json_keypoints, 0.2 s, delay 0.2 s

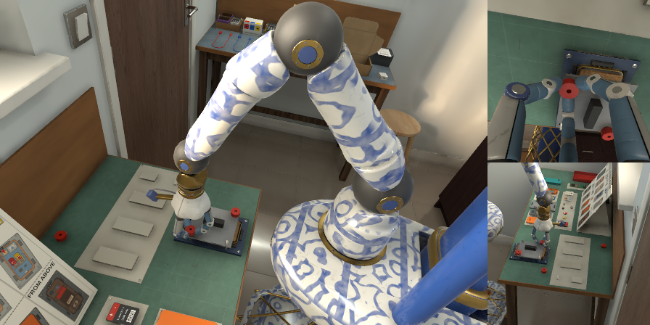R 434 83 50, 0 0 -100, -20 -98 0, 20, tips 0 -17 146, 16 9 146, -16 8 146. Base. Camera 213 526 737, 18 -72 -66, -93 -35 13
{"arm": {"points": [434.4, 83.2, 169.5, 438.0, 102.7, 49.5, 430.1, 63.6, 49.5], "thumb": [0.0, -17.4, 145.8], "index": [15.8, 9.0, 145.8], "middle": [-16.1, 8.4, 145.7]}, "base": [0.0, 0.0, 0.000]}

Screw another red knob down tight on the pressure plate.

{"arm": {"points": [434.8, 84.0, 168.2, 445.1, 89.6, 48.1, 423.5, 77.2, 48.3], "thumb": [0.0, -5.7, 140.2], "index": [2.5, 1.4, 138.8], "middle": [-4.3, 0.6, 140.0]}, "base": [-0.1, -0.1, 0.000]}
